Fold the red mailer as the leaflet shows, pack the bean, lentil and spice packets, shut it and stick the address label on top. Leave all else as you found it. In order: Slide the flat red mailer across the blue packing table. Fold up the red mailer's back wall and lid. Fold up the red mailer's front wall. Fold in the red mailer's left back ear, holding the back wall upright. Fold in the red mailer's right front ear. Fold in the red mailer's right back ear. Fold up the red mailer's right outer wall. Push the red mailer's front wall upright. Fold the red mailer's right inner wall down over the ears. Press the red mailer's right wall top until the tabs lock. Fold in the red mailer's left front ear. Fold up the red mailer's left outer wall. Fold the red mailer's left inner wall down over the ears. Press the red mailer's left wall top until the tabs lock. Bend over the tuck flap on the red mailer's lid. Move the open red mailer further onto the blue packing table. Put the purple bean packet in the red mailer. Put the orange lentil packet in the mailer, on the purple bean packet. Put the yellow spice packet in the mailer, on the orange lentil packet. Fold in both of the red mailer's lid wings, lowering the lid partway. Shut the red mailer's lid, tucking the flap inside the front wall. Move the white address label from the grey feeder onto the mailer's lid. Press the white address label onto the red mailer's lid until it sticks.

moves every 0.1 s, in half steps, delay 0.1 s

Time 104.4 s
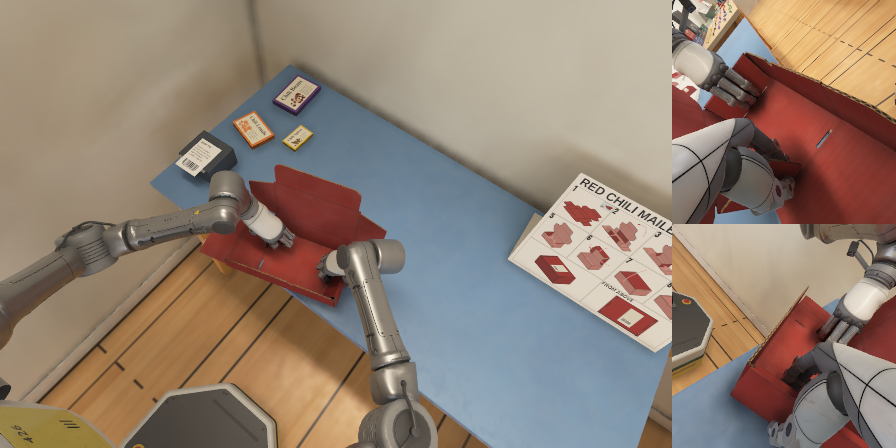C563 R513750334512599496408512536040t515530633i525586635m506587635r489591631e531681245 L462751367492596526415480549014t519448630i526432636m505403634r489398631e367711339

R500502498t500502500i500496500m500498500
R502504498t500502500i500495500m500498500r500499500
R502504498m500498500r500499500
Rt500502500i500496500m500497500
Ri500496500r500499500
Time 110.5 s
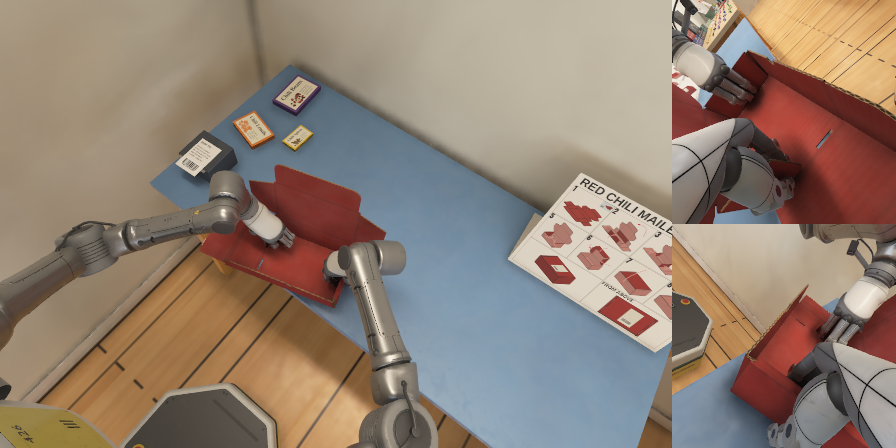C563 R513751334511599496408512536021t515527634i525564636m507565636r489563632e531681245 L462751367492596526415480549014t519448630i526432636m505403634r489398631e367711339

R502500498502500502500t502525493i498488495m500494497r500496498
R503498496503500507500t504537485i497479491m499489495r500493497
R505498497504500509500t504537482i497477489m499489495r500492497
R502498498504500509500t504535482i497477489m499488495r500494498
R500498500504500509500t503534483i497478490
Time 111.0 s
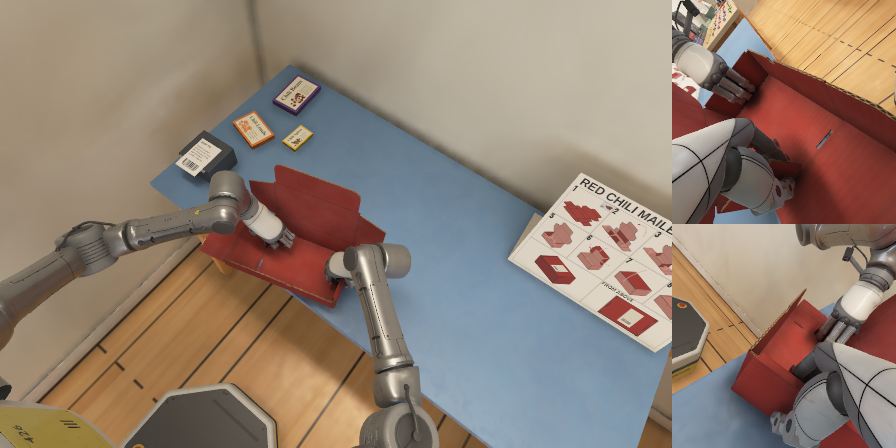C563 R514751333505600499407505536003t517540632i526559634m506560633r489559631e532682243 L462751367492596526415480549014t519448630i526432636m505403634r489398631e366711339

R500496500504500511500t503534483m500489496r500495498
R502496500504500511500t503534482
R502498500504500509500t503535482i496478489m500489495
R500498498502500509500t503534482
R500498498504500509500t503534482r500494498
